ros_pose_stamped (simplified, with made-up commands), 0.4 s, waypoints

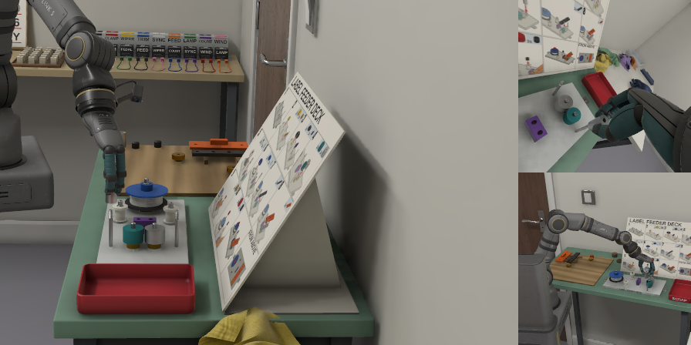R 214 -472 112, 0 1 -100, 0 -100 -1, 10, tips 12 28 104, 20 50 106, 5 51 105. Base. Camera -42 -1750 541, 35 89 -29, 93 -35 5
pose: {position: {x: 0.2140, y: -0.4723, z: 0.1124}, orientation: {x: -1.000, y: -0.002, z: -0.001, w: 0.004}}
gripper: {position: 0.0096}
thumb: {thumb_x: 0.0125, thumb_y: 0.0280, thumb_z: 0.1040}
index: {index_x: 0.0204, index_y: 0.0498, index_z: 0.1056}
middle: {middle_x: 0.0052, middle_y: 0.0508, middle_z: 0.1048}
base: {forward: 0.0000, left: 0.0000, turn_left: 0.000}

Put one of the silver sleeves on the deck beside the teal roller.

pose: {position: {x: 0.2111, y: -0.4788, z: 0.1054}, orientation: {x: -1.000, y: -0.002, z: 0.000, w: 0.000}}
gripper: {position: 0.0000}
thumb: {thumb_x: 0.0133, thumb_y: 0.0375, thumb_z: 0.1010}
index: {index_x: 0.0191, index_y: 0.0439, index_z: 0.1037}
middle: {middle_x: 0.0050, middle_y: 0.0467, middle_z: 0.1031}
base: {forward: 0.0000, left: 0.0001, turn_left: 0.000}
